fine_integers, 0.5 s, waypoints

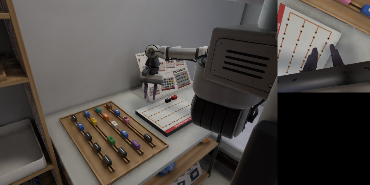R 672 -186 107, -12 15 -98, 79 62 0, 32. Base. Camera 96 345 522, 70 -56 -45, -61 -79 2
67190,-18607,10653,-12984,-26662,-1268,3181,0,0,0

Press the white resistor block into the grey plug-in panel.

66919,-6497,9928,-4440,-29102,-447,3181,-16,-21,-1
